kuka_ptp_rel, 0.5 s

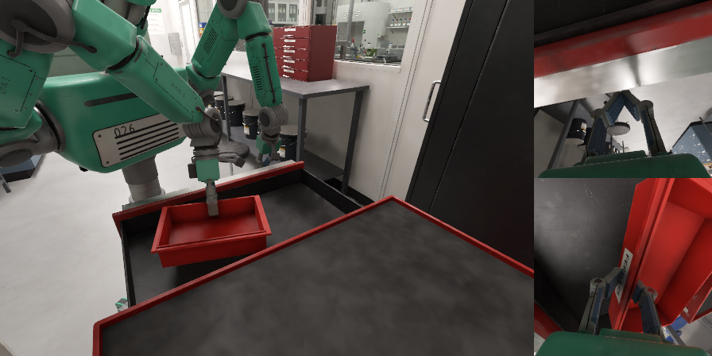R joints 132 -3 53 116 -72 -59 57, 383 -52 99, 23 -25 -94, 64 -69 34, 5. L joints 144 -2 3 130 -14 -32 -12, 316 297 58, -28 15 -95, -48 -88 1, 0. Torso joints 307. Base. Camera 777 -427 486, -46 74 -49, 85 52 -1

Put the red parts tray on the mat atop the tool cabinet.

R: PTP_REL {A1 5.67, A2 4.53, A3 5.23, A4 -1.50, A5 7.40, A6 -6.75, A7 -7.05}
R: GRIP(0.0)
L: PTP_REL {A1 0.00, A2 0.06, A3 -0.03, A4 -0.06, A5 -0.02, A6 -0.08, A7 -0.05}
